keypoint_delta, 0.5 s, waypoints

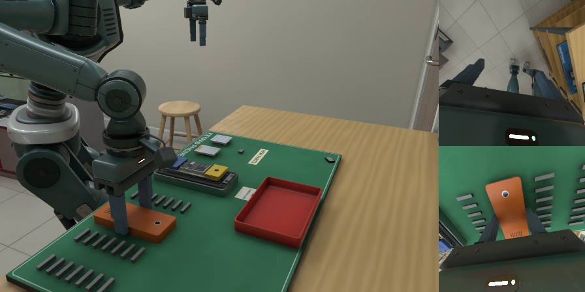R -139 354 520, 0 100 0, -43 0 -90, 55. L -77 188 1393, 0 100 0, 33 0 -94, 110. Base. Camera 383, 0 40 92, 100 -1 0

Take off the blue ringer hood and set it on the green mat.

R500497500507500513494500486 L500500500 B500500500
